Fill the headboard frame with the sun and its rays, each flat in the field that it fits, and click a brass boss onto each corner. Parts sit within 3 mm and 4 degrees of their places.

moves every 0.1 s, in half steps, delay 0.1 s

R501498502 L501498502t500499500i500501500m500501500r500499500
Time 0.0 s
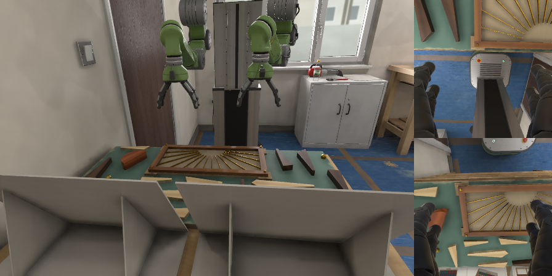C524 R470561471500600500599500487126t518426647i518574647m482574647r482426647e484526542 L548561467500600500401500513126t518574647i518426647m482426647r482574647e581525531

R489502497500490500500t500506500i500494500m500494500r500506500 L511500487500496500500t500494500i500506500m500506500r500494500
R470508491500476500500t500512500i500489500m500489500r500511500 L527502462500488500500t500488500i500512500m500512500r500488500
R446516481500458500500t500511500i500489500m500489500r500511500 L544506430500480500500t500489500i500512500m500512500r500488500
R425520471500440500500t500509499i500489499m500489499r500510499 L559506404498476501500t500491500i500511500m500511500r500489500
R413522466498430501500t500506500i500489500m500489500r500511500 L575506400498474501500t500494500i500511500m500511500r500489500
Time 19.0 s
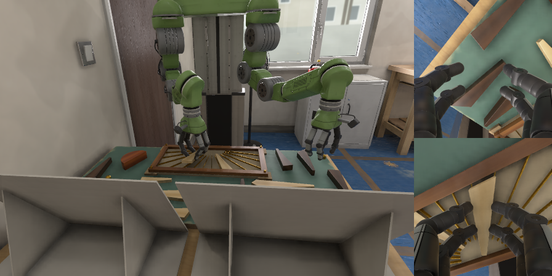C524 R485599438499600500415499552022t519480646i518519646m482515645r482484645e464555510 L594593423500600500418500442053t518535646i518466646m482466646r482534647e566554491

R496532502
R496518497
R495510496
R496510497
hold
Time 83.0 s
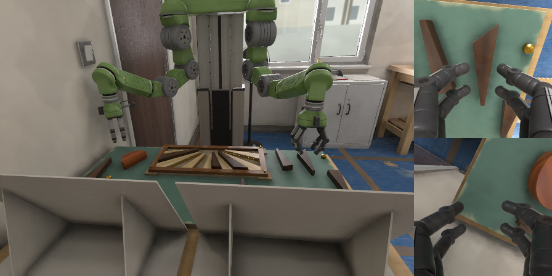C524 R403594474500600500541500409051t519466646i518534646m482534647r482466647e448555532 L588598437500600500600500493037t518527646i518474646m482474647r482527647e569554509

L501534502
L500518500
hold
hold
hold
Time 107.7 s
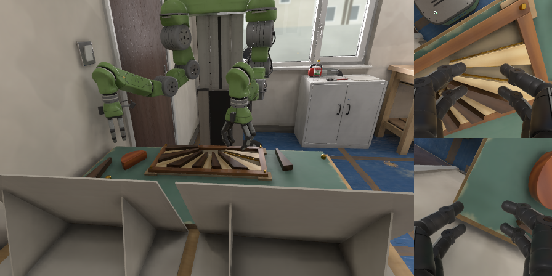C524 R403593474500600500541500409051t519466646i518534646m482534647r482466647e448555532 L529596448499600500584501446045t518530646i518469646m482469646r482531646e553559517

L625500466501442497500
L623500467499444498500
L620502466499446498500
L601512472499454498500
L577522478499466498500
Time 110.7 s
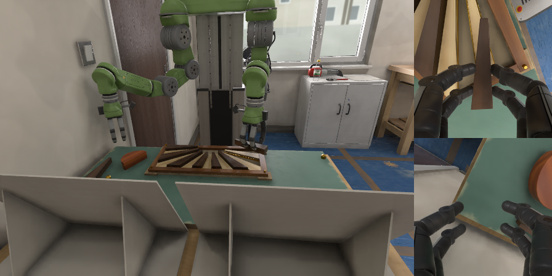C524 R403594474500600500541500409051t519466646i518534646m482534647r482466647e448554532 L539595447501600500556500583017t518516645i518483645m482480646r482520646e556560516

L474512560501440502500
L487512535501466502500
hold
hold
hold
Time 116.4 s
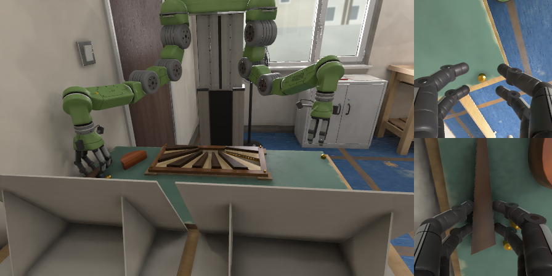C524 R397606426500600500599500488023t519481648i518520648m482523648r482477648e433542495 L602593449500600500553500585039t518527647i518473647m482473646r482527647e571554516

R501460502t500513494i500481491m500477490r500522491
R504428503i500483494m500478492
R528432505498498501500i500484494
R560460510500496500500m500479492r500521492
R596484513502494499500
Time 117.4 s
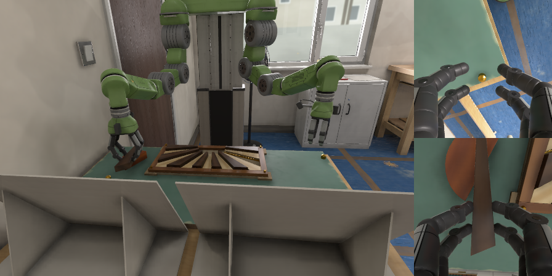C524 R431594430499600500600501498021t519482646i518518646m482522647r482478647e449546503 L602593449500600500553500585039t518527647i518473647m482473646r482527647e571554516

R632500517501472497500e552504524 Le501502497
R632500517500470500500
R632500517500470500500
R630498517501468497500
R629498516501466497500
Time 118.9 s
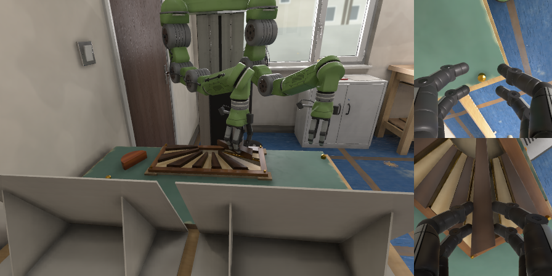C524 R528596442499600500564501577021t519482646i518518646m482522647r482478647e489545508 L602594449500600500553500585039t518527647i518473647m482473646r482527647e572555516

hold
hold
hold
hold
hold
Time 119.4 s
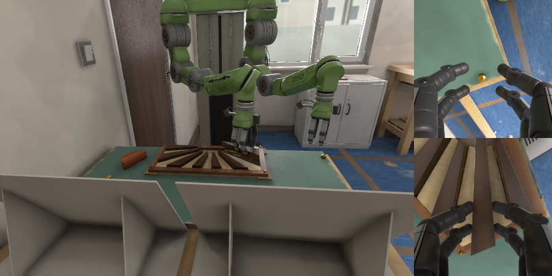C524 R532597442500600500561500580021t519482646i518518646m482522647r482478647e491545507 L602593449500600500553500585039t518527647i518473647m482473646r482527647e572555516

hold
R496498502
Rr500522491
hold
hold
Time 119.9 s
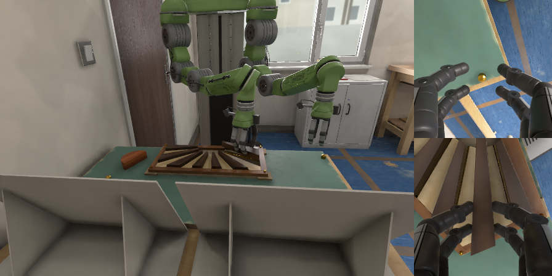C524 R531597442500600500561500579021t519482646i518518646m482522647r482478647e491545507 L602594449500600500553500585039t518527647i518473647m482473646r482527647e572555516

R499516503498498496500e498522501
R498532501e495530503
R500534500498498496500
R503518496
R504512498
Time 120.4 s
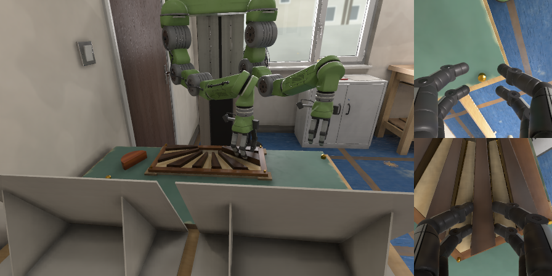C524 R532602442502600499560500580020t519482646i518518646m482522647r482478647e490549508 L602593449500600500554500584039t518527647i518473647m482473646r482527647e572555516

R503508501
R501504502
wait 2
R498502501t500506498i500492498m500489497r500511497
R496504502t500499500i500499500m500499500r500501500
Ri500501500m500501500r500499500
Rt500499500i500502500m500501500r500499500
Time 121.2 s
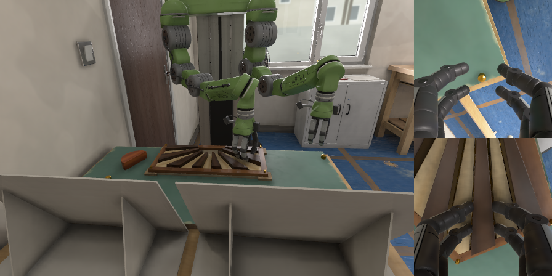C524 R532604441502600498560500580022t519480646i518519646m482523647r482476647e491550507 L602593449500600500553500585039t518527647i518473647m482473646r482527647e572555516

Rt500498500i500502500m500502500r500498500
R497498504t500497500i500503500m500503500r500497500
R499470503t500489500i500511500m500509500r500491500
R495444503501502502500t500483500i500517500m500515499r500484499
R471448505501512502500t500487501i500514501m500511500r500489500
R438480507504526503500m500506500r500495500
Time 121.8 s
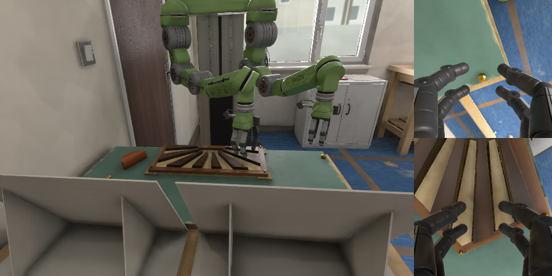C524 R532597441501600499561500580049t519467646i518532646m482534646r482465647e491548507 L602594449500600500553500585039t518527647i518473647m482473646r482527647e572555516

R402498508504542503500
R378500510501550502500t499500500
R365500512501554502500
R364500513501556502500
R363500511503556501500
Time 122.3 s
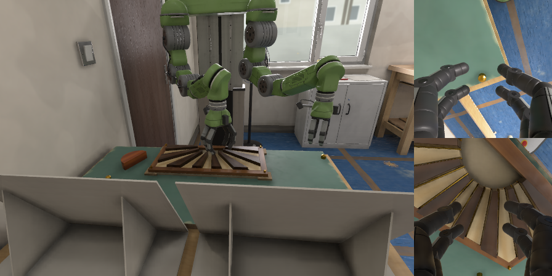C524 R505596443500600499586500550058t518463647i518537647m482537647r482463647e479551513 L602593449500600500553500584039t518527647i518473647m482473646r482527647e572555516

R364500510503556501500e450506525
R364500510501556502500e452504521
R364500510501556502500e458504519
R364502513501554502500e459506513
R363500511501554502500e460504506
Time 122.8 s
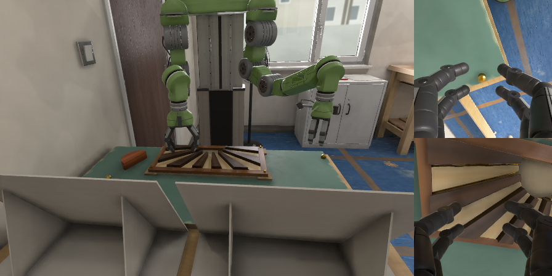C524 R471596445501600500600499504058t518463647i518537647m482537647r482463647e466553520 L602594449500600500553500585039t518527647i518473647m482473646r482527647e572555516

R363500511501552502500e459502500
R364500510501552502500e459500495
R365500512501550502500e459498493
R370500512501546502500
R389500510499536503500
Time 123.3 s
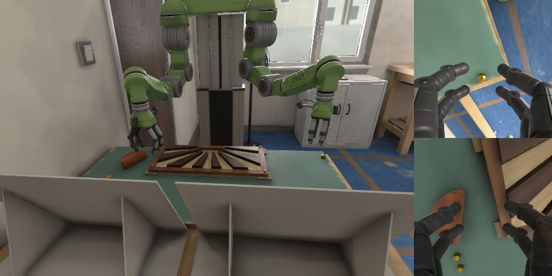C524 R436596448501600500592499460058t518463647i518537647m482537647r482463647e456554520 L602593449500600500554500584039t518527647i518473647m482473646r482527647e572555516

R415506508499526503500
R453516505499514503500
R483524502
R499520503
R501506502500500500500
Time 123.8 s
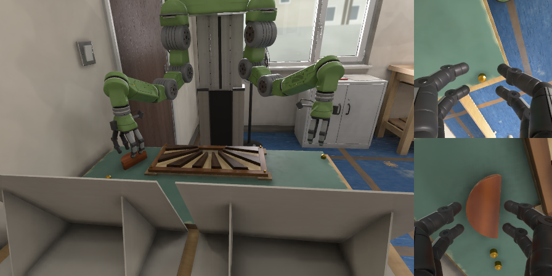C524 R421600449500600500584500446058t518463647i518537647m482537647r482463647e450555518 L602593449500600500553500585039t518527647i518473647m482473646r482527647e572555516

R501498502
hold
hold
hold
R502514504t500499500i500501500m500501500r500499500
R502528504500502500500
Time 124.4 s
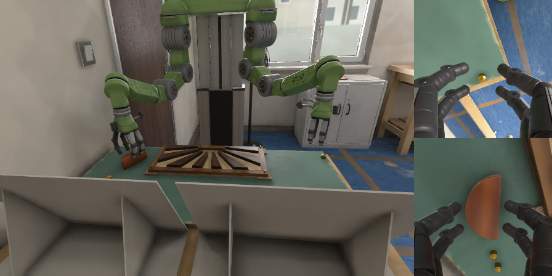C524 R422600449500600500584500445058t518463647i518537647m482537647r482463647e450556518 L602593449500600500553500585039t518527647i518473647m482473646r482527647e572555516

R502524504
hold
hold
hold
R499496503t500503500i500497500m500497500r500503500
Rt500509500i500491500m500492500r500508500
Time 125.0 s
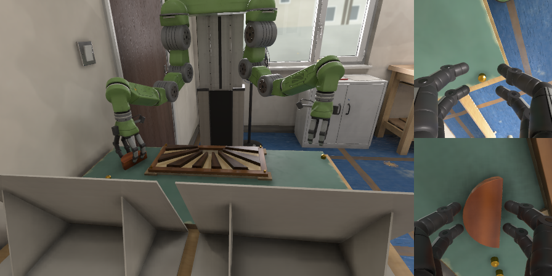C524 R422604449500600500583500445059t518462647i518538647m482538647r482462647e450558519 L602593449500600500553500585039t518527647i518473647m482473646r482527647e572555516

Rt500512500i500488500m500488500r500512500
Rt500513500i500488500m500488500r500512500
Rt500502499i500498499m500498499r500501499
R501494502t500508497i500488497m500489497r500509497
R501462502t500514495i500479493m500480494r500518494
R504430503498498501500t500519494i500474492m500475492r500524493
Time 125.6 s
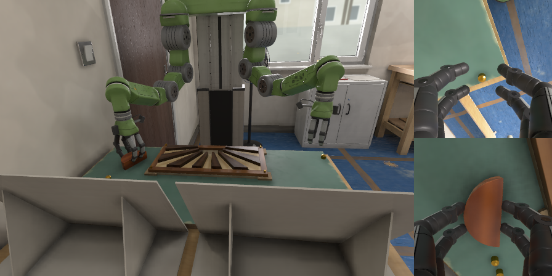C524 R422603449500600500583500445047t518469647i518532647m482532647r482468647e450558519 L602593449500600500553500585039t518527647i518473647m482473646r482527647e572555516

R523434504498484501500
R549462507500468500500m500476493
R577484512502450499500
R598492512500436500500
R608498514500424500500
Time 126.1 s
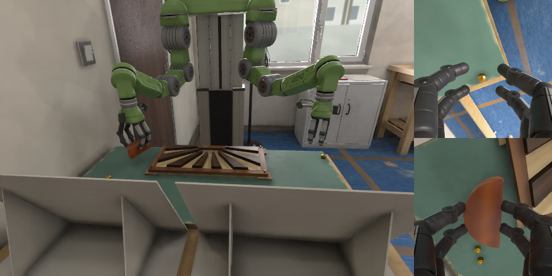C524 R431592450500600500593500463045t518470647i518531647m482531646r482470646e453552521 L602593449500600500553500585039t518527647i518473647m482473646r482527647e572555516

R608498514500420500500
R608498514502418499500
R608498514502418499500
R608500514502418499500
R606500515501418497500e525504509
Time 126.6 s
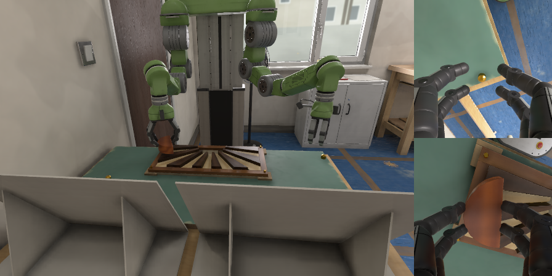C524 R458592453499600500595501531045t518470647i518531647m482531646r482470646e462550528 L602593449500600500553500585039t518527647i518473647m482473646r482527647e572555516

R606498515501418497500e525504504
R606498515499416498500e525504500
R608498514499416498500e528500496
R603500514499420498500e527498492
R588506511501434497500e523498492
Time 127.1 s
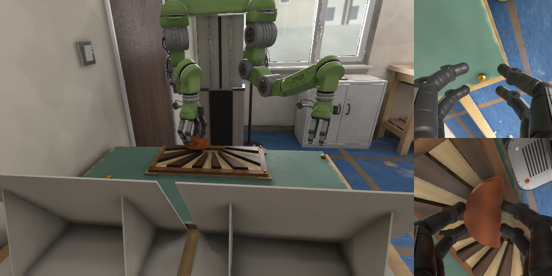C524 R486592457499600500549501587045t518470647i518531647m482531646r482470646e469551529 L602593449500600500553500585039t518527647i518473647m482473646r482527647e572556516

R565514510501450497500e519502494
R535512506499472498500e510504497
Re504502498
hold
hold
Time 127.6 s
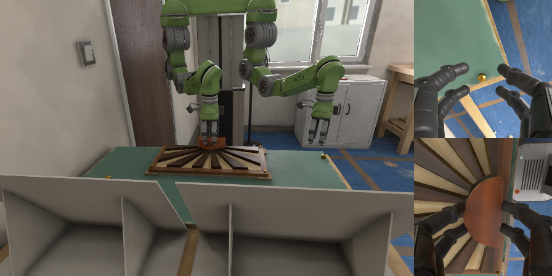C524 R501594458500600500513500599045t518470647i518531647m482531646r482470646e473551528 L602594449500600500553500585039t518527647i518473647m482473646r482527647e572555516

hold
R498502501500500500500
R500508500501500502500
R500516500
R498520501
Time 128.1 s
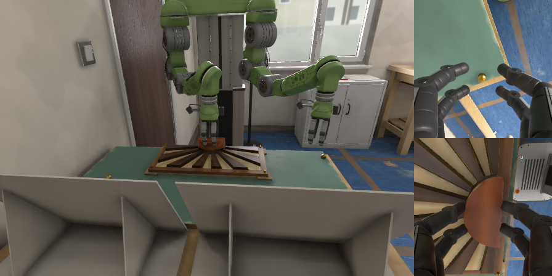C524 R501595458500600500513500599045t518470647i518531647m482531646r482470646e473551528 L602593449500600500553500585039t518527647i518473647m482473646r482527647e572555516

R497522504
R497518504
R497514504
R499510503
R498506501
